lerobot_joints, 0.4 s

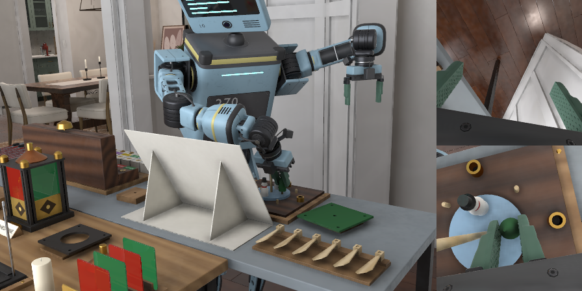R joints 100 17 -87 59 110 -78 95, 562 -50 71, -26 43 -87, 85 53 0, 23. L joints 146 61 -111 109 -73 93 -140, 450 330 281, 0 0 -100, 11 99 0, 110. Torso joints 437. Base. Camera 1871 -739 551, -91 33 -24, 35 93 -4
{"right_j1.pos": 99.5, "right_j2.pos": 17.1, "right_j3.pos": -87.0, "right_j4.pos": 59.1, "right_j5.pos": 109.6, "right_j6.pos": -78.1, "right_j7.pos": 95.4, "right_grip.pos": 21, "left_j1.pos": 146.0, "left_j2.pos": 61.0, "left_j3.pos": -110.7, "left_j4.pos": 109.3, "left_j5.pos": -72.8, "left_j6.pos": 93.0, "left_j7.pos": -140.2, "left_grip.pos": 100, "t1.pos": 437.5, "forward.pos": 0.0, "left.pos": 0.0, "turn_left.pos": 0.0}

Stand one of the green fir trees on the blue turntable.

{"right_j1.pos": 98.7, "right_j2.pos": 16.9, "right_j3.pos": -87.1, "right_j4.pos": 58.2, "right_j5.pos": 109.2, "right_j6.pos": -77.7, "right_j7.pos": 94.6, "right_grip.pos": 0, "left_j1.pos": 146.0, "left_j2.pos": 61.0, "left_j3.pos": -110.7, "left_j4.pos": 109.3, "left_j5.pos": -72.8, "left_j6.pos": 93.0, "left_j7.pos": -140.2, "left_grip.pos": 100, "t1.pos": 437.5, "forward.pos": 0.0, "left.pos": 0.1, "turn_left.pos": 0.0}
